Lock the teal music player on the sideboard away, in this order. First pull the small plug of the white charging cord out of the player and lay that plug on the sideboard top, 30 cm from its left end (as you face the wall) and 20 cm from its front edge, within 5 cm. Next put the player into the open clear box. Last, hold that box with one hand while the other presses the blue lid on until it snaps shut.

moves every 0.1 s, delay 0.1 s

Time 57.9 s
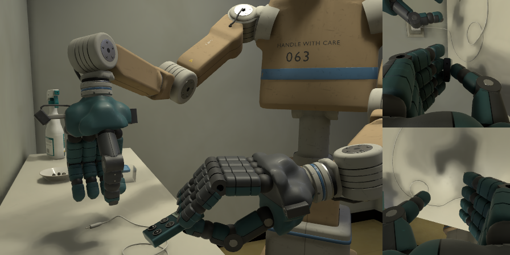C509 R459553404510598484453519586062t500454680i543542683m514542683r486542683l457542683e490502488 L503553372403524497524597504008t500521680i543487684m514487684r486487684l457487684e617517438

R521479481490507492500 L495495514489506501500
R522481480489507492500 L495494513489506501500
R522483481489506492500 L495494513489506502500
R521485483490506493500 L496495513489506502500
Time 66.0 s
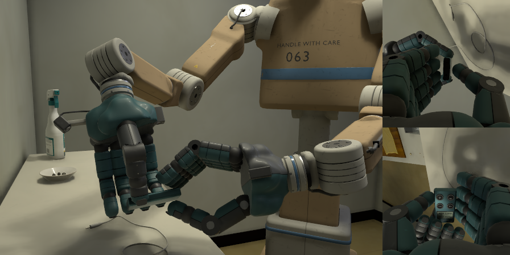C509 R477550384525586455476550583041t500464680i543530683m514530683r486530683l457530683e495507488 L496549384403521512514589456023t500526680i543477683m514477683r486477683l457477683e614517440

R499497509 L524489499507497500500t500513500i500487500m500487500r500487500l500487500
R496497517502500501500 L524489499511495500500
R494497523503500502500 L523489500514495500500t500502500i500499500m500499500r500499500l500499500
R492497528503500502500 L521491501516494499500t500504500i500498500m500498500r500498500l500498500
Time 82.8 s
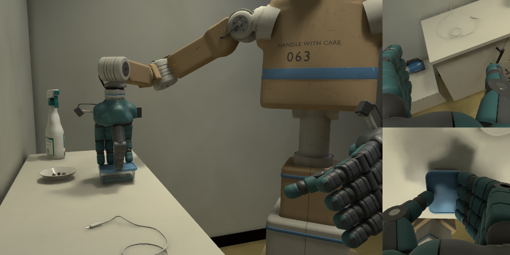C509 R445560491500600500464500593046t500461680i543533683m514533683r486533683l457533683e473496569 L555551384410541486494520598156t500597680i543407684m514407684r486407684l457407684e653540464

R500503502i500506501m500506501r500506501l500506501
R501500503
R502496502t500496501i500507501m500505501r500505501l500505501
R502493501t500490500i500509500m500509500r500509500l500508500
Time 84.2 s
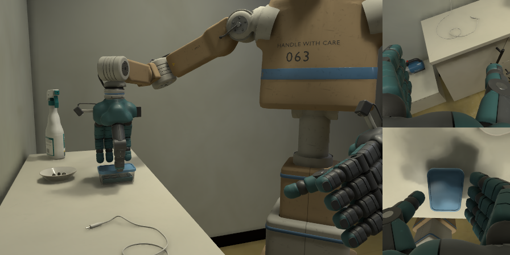C509 R445560492500600500464500593087t500442681i543555684m514555684r486555684l457555684e472494570 L555551384410541486494520598156t500597680i543407684m514407684r486407684l457407684e654540464

R500506499
R500510499500501500500
R501513500
R501514500
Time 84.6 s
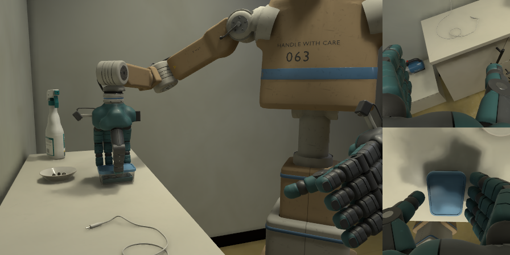C509 R444564491501600500465500594087t500442681i543555684m514555684r486555684l457555684e474498568 L555551384410541486494520598156t500597680i543407684m514407684r486407684l457407684e654540464

R502511501
R501506501
R501501501
hold
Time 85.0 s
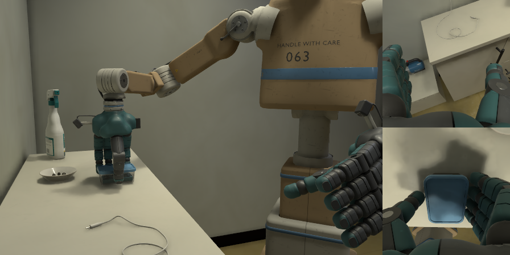C509 R444569491501600500465501594087t500442681i543555684m514555684r486555684l457555684e476502567 L555551384410541486494520598156t500597680i543407684m514407684r486407684l457407684e654540464

Rt500502500i500498500m500498500r500498500l500498500
Rt500508500i500492500m500492500r500492500l500492500
Rt500511500i500488500m500488500r500488500l500488500
Rt500512500i500488500m500488500r500488500l500488500
Rt500512500i500489500m500489500r500489500l500489500
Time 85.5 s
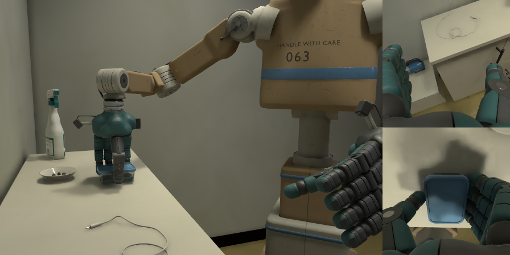C509 R444569491500600500465500594076t500446681i543548684m514548684r486548684l457548684e476502567 L555551384410541486494520598156t500597680i543407684m514407684r486407684l457407684e654540464

Rt500506500i500494500m500494500r500494500l500494500
Rt500502499i500499499m500499499r500499499l500499499
Rt500506499i500499499m500499499r500499499l500499499
Rt500510498i500498499m500498499r500498499l500498499
Ri500497499m500497499r500497499l500497499
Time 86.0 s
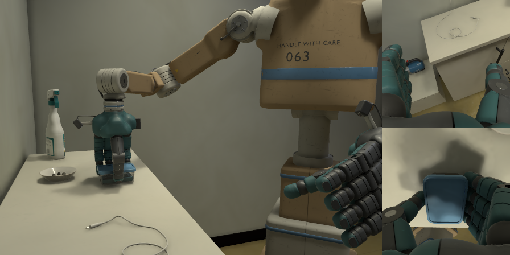C509 R444569491500600500465500594066t500451681i543542684m514542684r486542684l457542684e476502567 L555551384410541486494520598156t500597680i543407684m514407684r486407684l457407684e654540464

Rt500510499i500496500m500496500r500496500l500496500
hold
hold
Ri500495499m500495499r500495499l500495499
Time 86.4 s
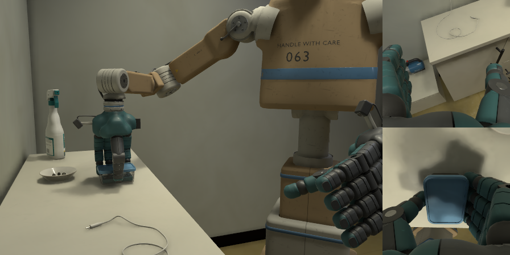C509 R444569491500600500465500594065t500452680i543543684m514543684r486543684l457543684e476502567 L555551384410541486494520598156t500597680i543407684m514407684r486407684l457407684e654540464

hold
R501498500
hold
hold
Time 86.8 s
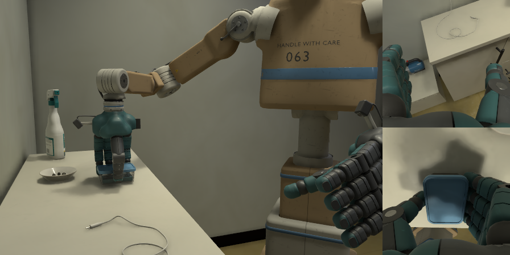C509 R444569491500600500465500594064t500452680i543542683m514542683r486542683l457542683e476502567 L555551384410541486494520598156t500597680i543407684m514407684r486407684l457407684e654540464

hold
R501495500
R502493499
R505491492
R509490483
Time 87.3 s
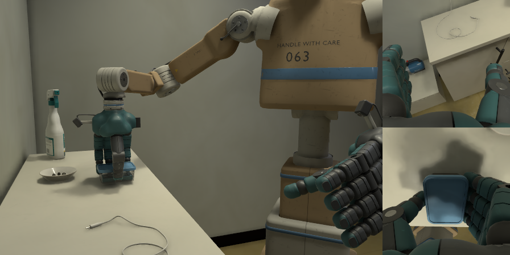C509 R444567490500600500465500594064t500452680i543542683m514542683r486542683l457542683e476502567 L555551384410541486494520598156t500597680i543407684m514407684r486407684l457407684e654540464

R514489471
R519490461
R523492454
R525494452
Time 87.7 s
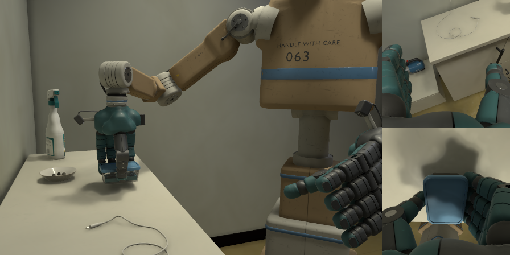C509 R450564476500600500465501594064t500452680i543542683m514542683r486542683l457542683e477509556 L555551384410541486494520598156t500597680i543407684m514407684r486407684l457407684e654540464

R527495453
R529496454
R530497455
R531497455500501501500
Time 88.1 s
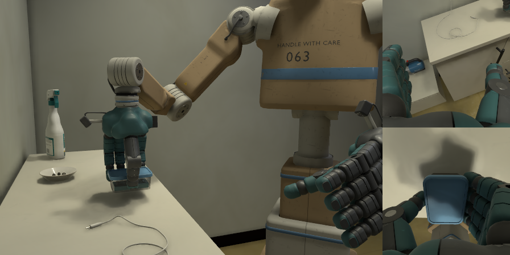C509 R462563455500600500465500594064t500452680i543542683m514542683r486542683l457542683e486520533 L555551384410541486494520598156t500597680i543407684m514407684r486407684l457407684e654540464

R531498455
R532498454500501500500
R531498455
R531497455
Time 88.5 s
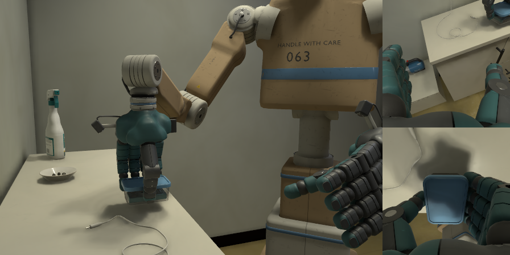C509 R475563435500600501467499594064t500452680i543542683m514542683r486542683l457542683e499524511 L555551384410541486494520598156t500597680i543407684m514407684r486407684l457407684e654540465

R531497456499501501500
R530498457 L500498501
R528499460 L497498500
R526500465 L493498499
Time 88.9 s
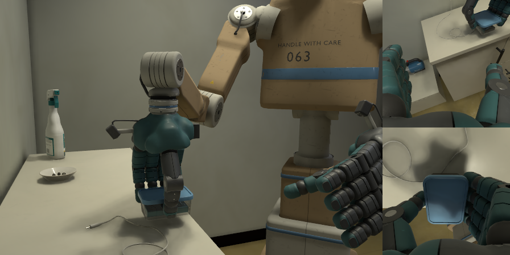C509 R488563415500600501468499595064t500452680i543542683m514542683r486542683l457542683e510521492 L555551384410541486494520598156t500597680i543407684m514407684r486407684l457407684e653540465

R524502470 L486498498
R521503474 L479498496
R517504479 L473498495500499500500
R514504483 L470498495
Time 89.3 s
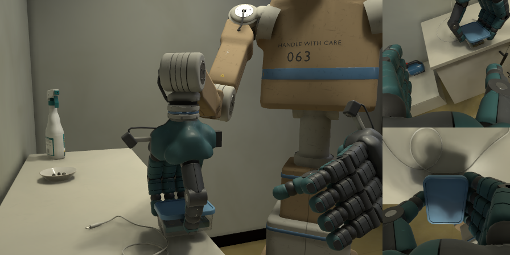C509 R498565402500600501468499595064t500452680i543542683m514542683r486542683l457542683e518516481 L547551382410541486494519598156t500597680i543407684m514407684r486407684l457407684e648539463

R510504489 L472497496500499500500
R506503494 L477497496
R504503498 L484498497500499500500
R502501500 L491498499
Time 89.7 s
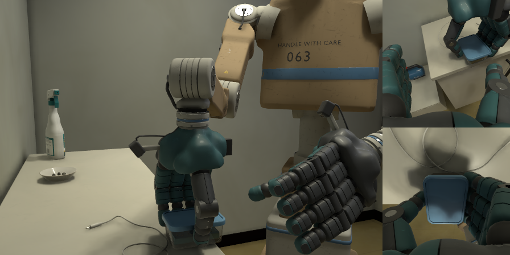C509 R501568397500600500468499595064t500452680i543542683m514542683r486542683l457542683e521513477 L536551379410540486493519598156t500597680i543407684m514407684r486407684l457407684e638537460

hold
L500498501
hold
hold
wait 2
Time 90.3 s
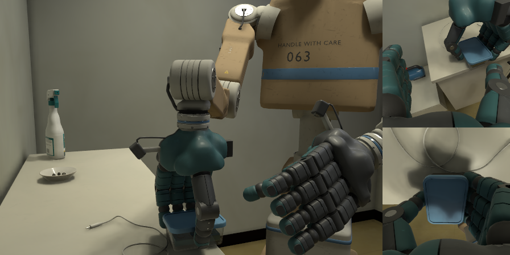C509 R501568397500600500468500595064t500452680i543542683m514542683r486542683l457542683e522513477 L534551379410541485492519598156t500597680i543407684m514407684r486407684l457407684e636536459

R501499502
hold
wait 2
L495499500
L488499498
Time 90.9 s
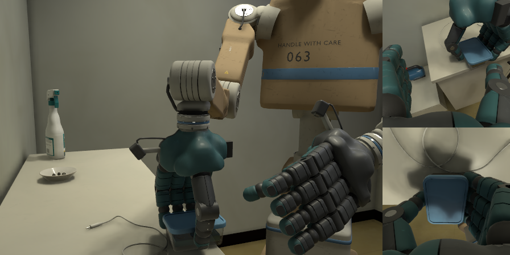C509 R501569397500600500468500595064t500452680i543542683m514542683r486542683l457542683e522513477 L534551379410541485492519598156t500597680i543407684m514407684r486407684l457407684e636536460

L479499496
L471499495
L467499495
L466499495
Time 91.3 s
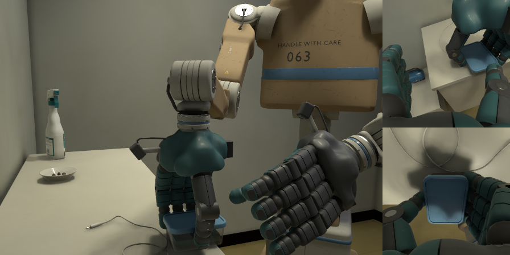C509 R501569397500600500468500595064t500452680i543542683m514542683r486542683l457542683e522513477 L525552377410540485492519598156t500597680i543407684m514407684r486407684l457407684e630533456

L468500494
L471500495
L478503496
L485505498
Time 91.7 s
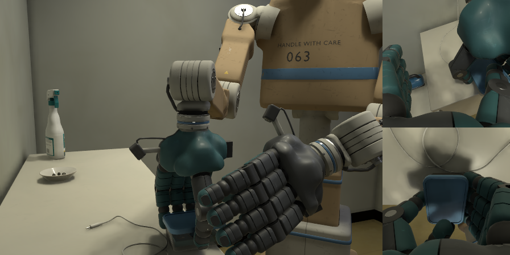C509 R501569397500600500468500595064t500452680i543542683m514542683r486542683l457542683e522513477 L510553374410540486493519598156t500597680i543407684m514407684r486407684l457407684e621527450

L492508500
L497509501
L501511501
L501511501
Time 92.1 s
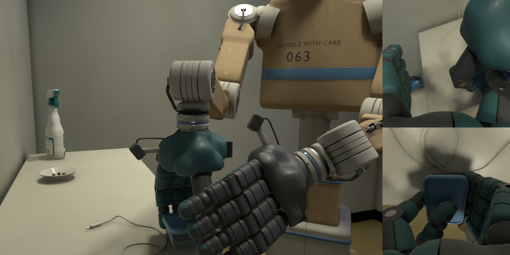C509 R501569397500600500468500595064t500452680i543542683m514542683r486542683l457542683e522514477 L505557373410540485492519598156t500597680i543407684m514407684r486407684l457407684e617524448

L502513501t500499501
L503517501
R501496500 L503521502
L503524502
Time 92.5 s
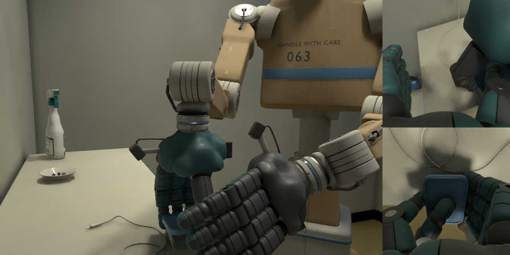C509 R501569397500600500468500595064t500452680i543542683m514542683r486542683l457542683e522513477 L505559372409539487492515599156t500597680i543407684m514407684r486407684l457407684e617522445

L503524503t500498501
R502495500500500500500 L503524504
R502495499 Lt500497501
L503521504
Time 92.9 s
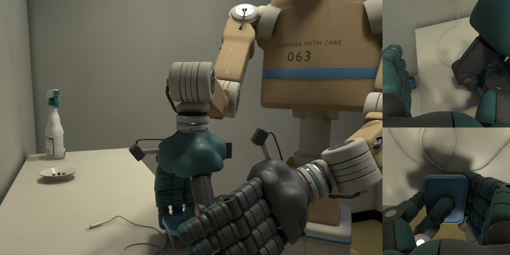C509 R501569398500600500468500595065t500452680i543542683m514542683r486542683l457542683e521513477 L505561372408538490492509599156t500598680i543407684m514407684r486407684l457407684e617520442

Lt500497501
hold
L503519504t500496502
L503515504
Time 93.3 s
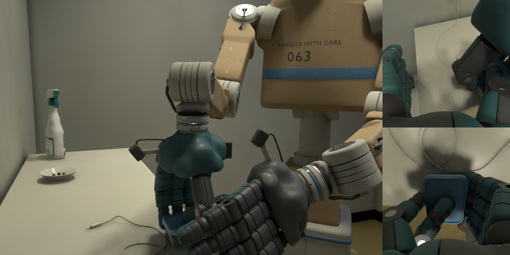C509 R501569398500600500468500595065t500452680i543542683m514542683r486542683l457542683e521513477 L505562372408538491493507599156t500598679i543407684m514407684r486407684l457407684e617520442

L503510504
L503501504t500495502
Rt500507499i500497500m500497500r500497500l500497500 L503491504
Rt500502500i500499500m500499500r500499500l500499500 L505482503t500496502
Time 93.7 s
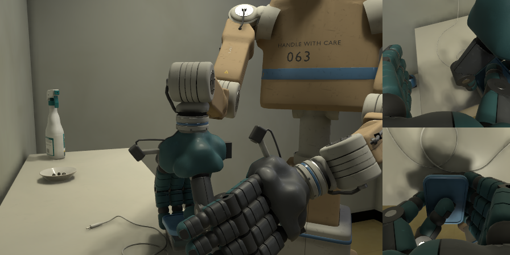C509 R501569397500600500468500595065t500452680i543542683m514542683r486542683l457542683e521513477 L505560372409540489493511599156t500596680i543407684m514407684r486407684l457407684e617521444

R501496501t500499500i500501500m500501500r500501500l500501500 L509477503
Rt500498500i500501500m500501500r500501500l500501500 L519479506t500501500
Rt500498500i500502500m500502500r500502500l500502500 L528486508t500502499
Rt500498500i500503500m500503500r500503500l500503500 L536493508t500503499
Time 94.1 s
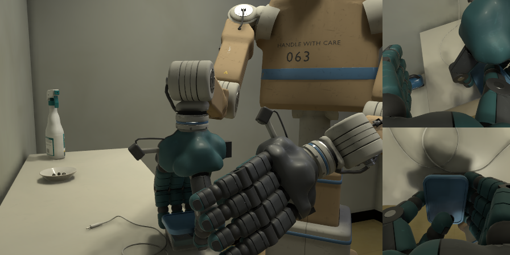C509 R501569397500600500468500595068t500450680i543543684m514543684r486543684l457543684e522513477 L511553374410541485492518598156t500594682i543407684m514407684r486407684l457407684e620526450

R502498501t500494500i500507500m500507500r500507500l500507500 L541496508
Rt500490500i500509500m500509500r500509500l500509500 L544498509
R502497501t500493500 L545498510
R501495502t500497500 L547498511
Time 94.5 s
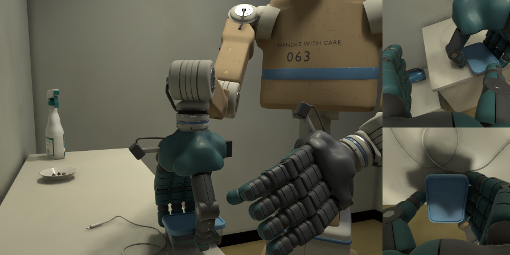C509 R501568397500600500468500595080t500445680i543550684m514550684r486550684l457550684e522513477 L528552377410541484492519598156t500597680i543407684m514407684r486407684l457407684e630534457

R501493501i500502500m500502500r500502500l500502500 L548498512
R501492501 L548498512
R501492501 L545499512
R500494501 L535499509
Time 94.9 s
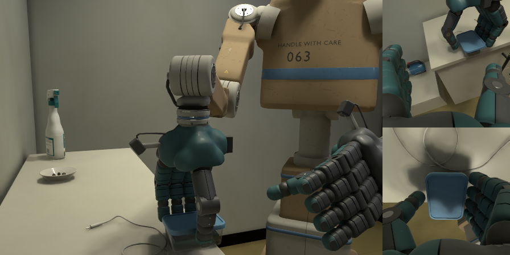C509 R501566397500600500468500595085t500443680i543553684m514553684r486553684l457553684e521513477 L549551382410541484492520598156t500597680i543407684m514407684r486407684l457407684e646539464

L522499506
L510499503
hold
hold
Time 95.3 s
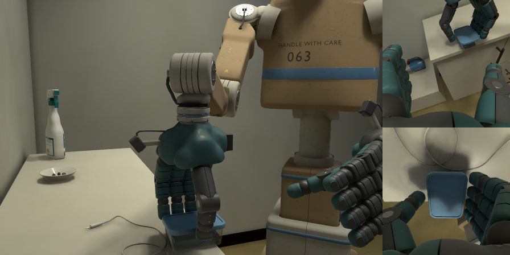C509 R501565397500600500468500595085t500443680i543553684m514553684r486553684l457553684e521512476 L557551384410540485492519598156t500597680i543407684m514407684r486407684l457407684e655541466

Rt500503500i500497500m500497500r500497500l500497500
Rt500508500i500492500m500492500r500492500l500492500
Rt500512500i500488500m500488500r500488500l500488500 L501498501
Rt500502500i500499500m500499500r500499500l500499500
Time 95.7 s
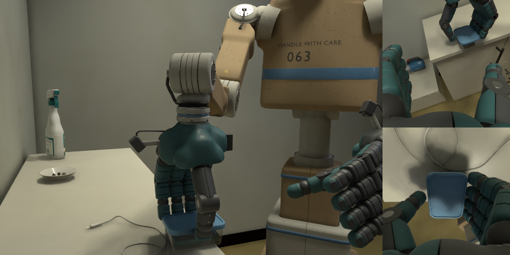C509 R501565397500600500468500595077t500446680i543549684m514549684r486549684l457549684e521512476 L557551384410541485492519598156t500597681i543407684m514407684r486407684l457407684e655541466

Rt500504500i500500499m500500499r500500499l500500499
Rt500508499i500499499m500499499r500499499l500499499
Rt500510499i500497500m500497500r500497500l500497500
hold
Rt500509499i500495500m500495500r500495500l500495500
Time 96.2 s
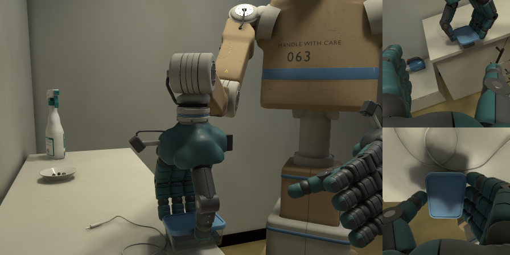C509 R501565397500600500468500595073t500449680i543548683m514548683r486548683l457548683e521513477 L557551384410541485492519598156t500596681i543407684m514407684r486407684l457407684e655541466

hold
Rt500509499
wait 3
L499499502
hold
hold
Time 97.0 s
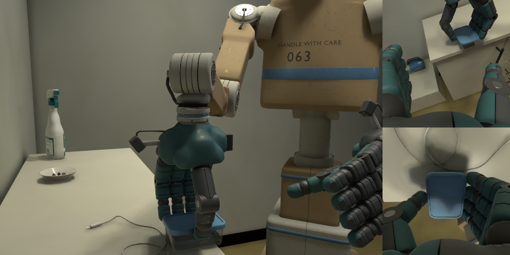C509 R501565397500600500468500595072t500449680i543547684m514547684r486547684l457547684e521512476 L557551385410540485492519598156t500596681i543407684m514407684r486407684l457407684e655541466

hold
R501496502
R501493502
R500490501
R500488501
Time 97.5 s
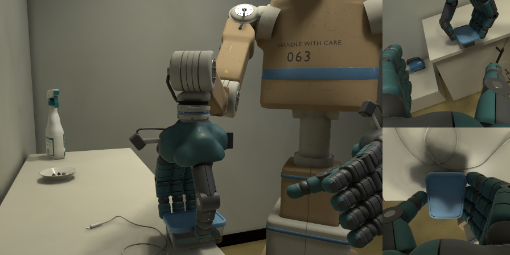C509 R502564397500600500468500595072t500449680i543547684m514547684r486547684l457547684e521513477 L557551385410541485492519598156t500596681i543407684m514407684r486407684l457407684e655541466

R500488501
R500491502
hold
R500497501 L500498501
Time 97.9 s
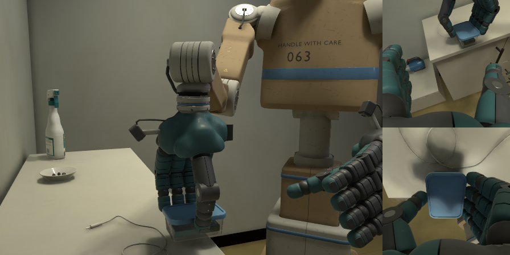C509 R501560397500600500468500595072t500449680i543547684m514547684r486547684l457547684e521512476 L557551385410541485492519598156t500596681i543407684m514407684r486407684l457407684e655541466

hold
hold
hold
R497498507499500501500
R492497513499500503500
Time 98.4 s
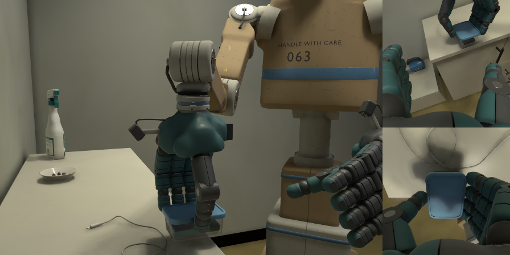C509 R501560397500600500468500595072t500449680i543547684m514547684r486547684l457547684e520511476 L557551385410541485492519598156t500596681i543407684m514407684r486407684l457407684e655541466

R483496522498500506500
R476495529497499508500
R471496536497499510500
R468495540497499511500
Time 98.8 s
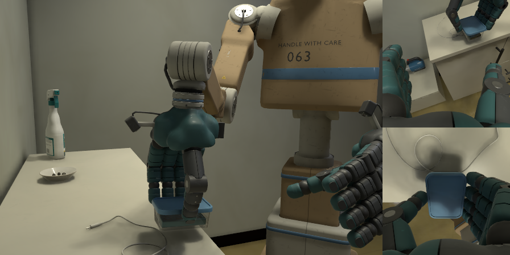C509 R494559405492600497468501595072t500449680i543547684m514547684r486547684l457547684e520519484 L557551385410540485493519598156t500596681i543407684m514407684r486407684l457407684e655541466

R467495542497499510500
R468496543497499509500
R470497545499500506500
R472496546500500503500
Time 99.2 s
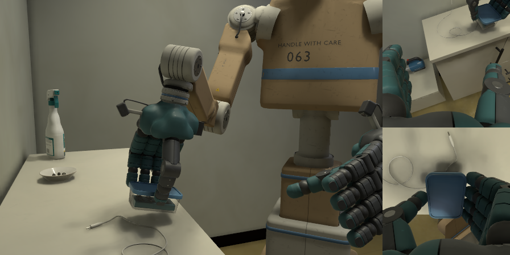C509 R480557423477597491466501594072t500449680i543547684m514547684r486547684l457547684e516528501 L557551385410541485493519598156t500596681i543407684m514407684r486407684l457407684e655541466

R472496546500500502500
R473497547
R474497548
R474497548501500499500
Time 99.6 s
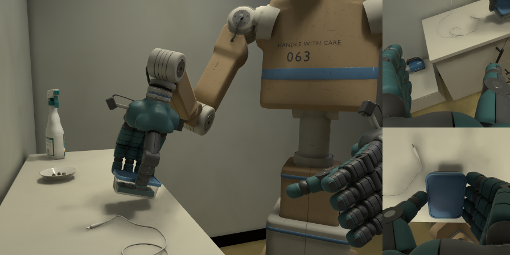C509 R467557443474596490466501594072t500449680i543547684m514547684r486547684l457547684e503530521 L557551385410541485493519598156t500596681i543407684m514407684r486407684l457407684e655541466

R475499548502500497500
R476500548503500494500
R477503548503500492500
R478505548504500490500
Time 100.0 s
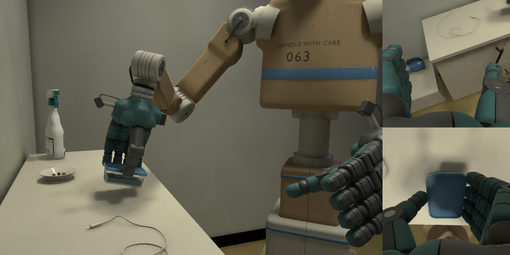C509 R456557464478597492465500594072t500449680i543547684m514547684r486547684l457547684e487521545 L556551385410541485493519598156t500596681i543407684m514407684r486407684l457407684e655541466

R479506547504500489500
R481506544504500489500
R486507535503500491500
R490508524502500494500
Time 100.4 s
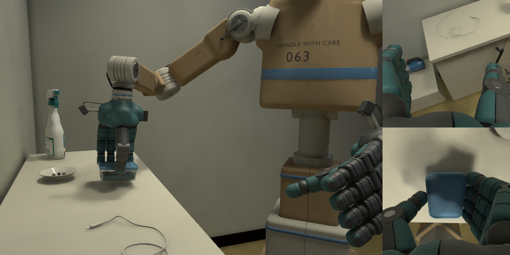C509 R447561484494600497465500594072t500449680i543547684m514547684r486547684l457547684e475502564 L556551385410541485493519598156t500596681i543407684m514407684r486407684l457407684e655541466

R495507513502500497500
R499506506
R502504501
R502502501t500507500i500496500m500496500r500496500l500496500
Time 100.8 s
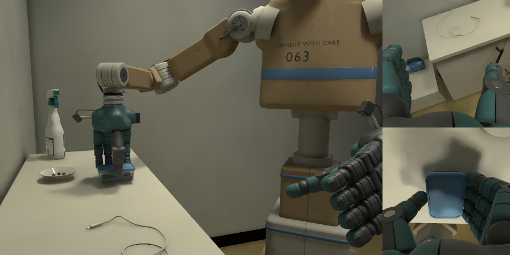C509 R444565491500600500465500594072t500449680i543547684m514547684r486547684l457547684e474499568 L556551385410541485492519598156t500596681i543407684m514407684r486407684l457407684e655540466

Rt500502500i500499500m500499500r500499500l500499500
Rt500499500i500501500m500501500r500501500l500501500
Rt500499500i500502500m500502500r500502500l500502500
Rt500499500i500503500m500503500r500503500l500503500
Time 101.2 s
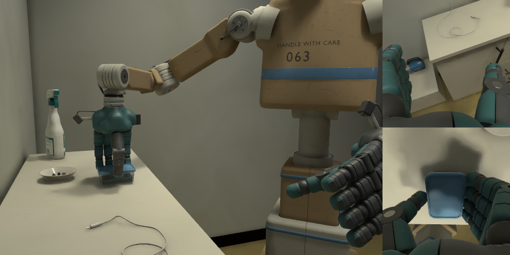C509 R444565491500600500465500594074t500448680i543547684m514547684r486547684l457547684e475500568 L557551385410541485492519598156t500596681i543407684m514407684r486407684l457407684e655541466

Rt500498500i500503500m500503500r500503500l500503500
Rt500495500i500504500m500504500r500504500l500504500
Rt500496500
R501498500
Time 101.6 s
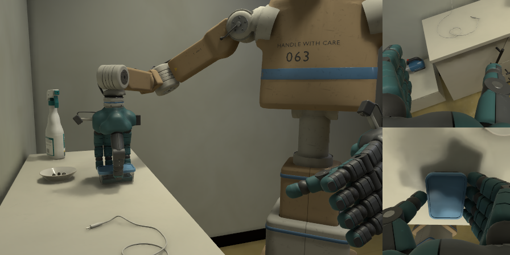C509 R444566491500600500465500594079t500447680i543551684m514551684r486551684l457551684e475500568 L556551385410541485492519598156t500596681i543407684m514407684r486407684l457407684e655541466

hold
Ri500501500m500501500r500501500l500501500
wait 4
R502498500
hold
hold
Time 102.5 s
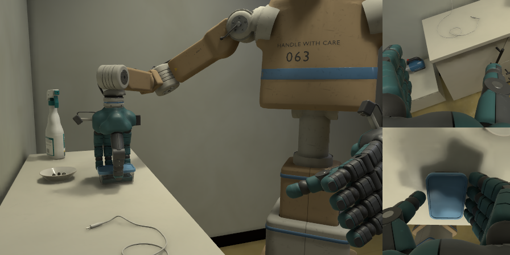C509 R444566491500600500465500594083t500444680i543553684m514553684r486553684l457553684e475500568 L557551385410541485492519598156t500596681i543407684m514407684r486407684l457407684e655541466

hold
R501495501t500494500i500506500m500506500r500506500l500506500
R501491501t500489500i500511500m500511500r500511500l500511500
R501485501t500484500i500516500m500516500r500516500l500516500
R501479501499500501500t500483500i500516500m500516500r500516500l500516500
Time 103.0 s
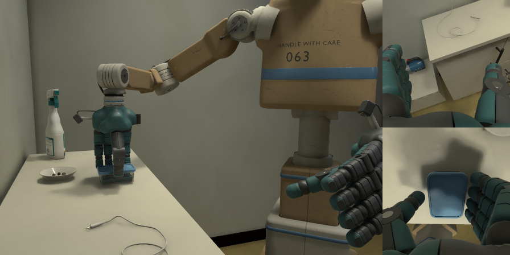C509 R444565491500600500465500594091t500441680i543557684m514557684r486557684l457557684e474499568 L556551385410541485492519598156t500596681i543407684m514407684r486407684l457407684e655541466

R502472501499500502500
R502467501499500504500
R501463501498500506500t500495500
R502461501497500507500
